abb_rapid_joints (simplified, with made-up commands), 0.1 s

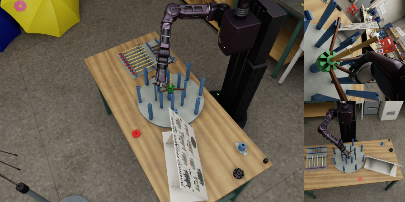R joints 100 15 -119 87 91 -26 -7, 545 75 150, 23 -6 -97, 23 97 0, 3, tips 12 31 104, 20 46 106, 5 47 106, -8 34 51, -18 34 46. Torso joints 661. Base. Camera 798 999 1310, -12 -58 -81, -96 28 -6
MoveAbsJ [99.6,15.3,-118.9,87.2,90.5,-26.2,-6.5], v10, fine, tool0;
g_MoveTo 3.4;
Set_thumb [12.0,30.7,104.4];
Set_index [20.3,46.0,105.7];
Set_middle [5.0,47.4,105.5];
Set_ring [-8.0,34.4,51.0];
Set_little [-17.6,33.9,46.3];
Set_torso [661.2];
Set_base [0.0,0.0,0.0];

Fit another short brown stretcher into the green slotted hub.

g_MoveTo 8.0;
Set_thumb [12.0,27.7,104.4];
Set_index [20.3,49.0,105.8];
Set_middle [5.0,50.9,105.5];
Set_ring [-8.1,34.5,50.7];
Set_little [-17.3,33.9,46.3];
Set_base [0.1,0.1,0.0];
